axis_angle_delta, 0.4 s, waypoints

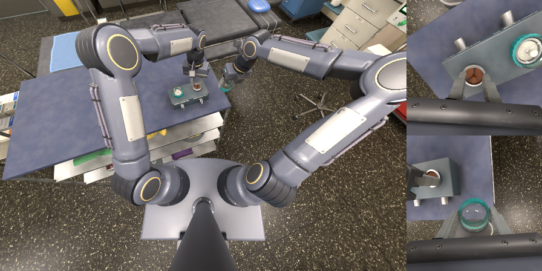R 501 -104 122, 17 28 -95, 34 -92 -21, 55. L 539 36 83, 0 0 -100, 19 98 0, 30. Base. Camera 32 0 616, 39 0 -92, 1 -100 0

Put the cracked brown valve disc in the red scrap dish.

right position: 0.0 0.0 0.0; gripper: 4.4
left position: 0.0 0.0 -0.1; gripper: 0.9
base: 0.0 0.0 0.0
